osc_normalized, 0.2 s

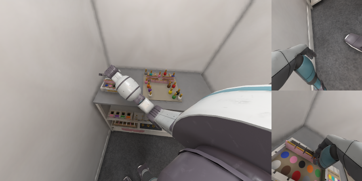R 768 -239 927, 8 -4 -100, 78 -62 9, 0, tips 22 48 153, 30 68 154, 6 69 154. L 78 366 272, -48 25 -84, -85 9 51, 119, tips 22 14 152, 30 -130 154, 6 -130 154. Base. Head -32 49. Camera 102 -41 1541, 56 -35 -75, -52 -85 0

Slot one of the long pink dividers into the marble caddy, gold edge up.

[-0.001, -0.001, -0.008, 0.000, 0.000, 0.000, 1.00, 0.000, 0.000, 0.000, 0.000, 0.000, 0.000, 0.000, 0.000, 0.000, 0.000, 0.000, 0.000, 0.000, 0.000, 0.000, -1.00, 0.000, 0.000, 0.000, 0.000, 0.000, 0.000, 0.000, 0.000, 0.000, 0.000, 0.000, 0.000, 0.000, 0.000]
